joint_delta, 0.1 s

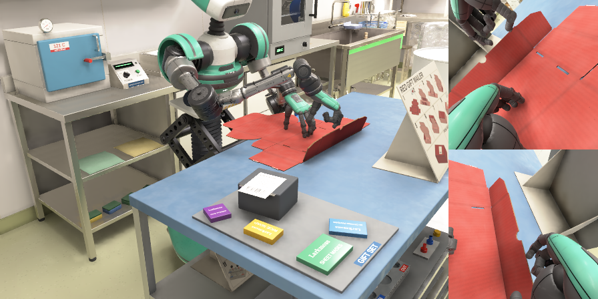R joints 76 25 -50 79 66 -81 -6, 612 -72 941, -8 -6 -100, 68 73 -10, 37, tips 16 12 112, 14 85 115, 6 44 75, -10 40 66, -21 39 60. L joints 34 9 -40 121 4 -102 33, 455 5 869, -1 0 -100, -98 18 1, 89, tips 15 5 124, 21 -98 126, 4 -99 125, -12 -100 122, -28 -100 105. Torso joints 211. Base. Camera 1266 -1239 1424, -64 66 -39, 73 68 -3

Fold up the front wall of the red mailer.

R451599558582603491366509t500492511i501502508m500500500r500500499l500500499 L533555544552619468463503t500502500i500496500m500498501r500497500l500499499 B500500500
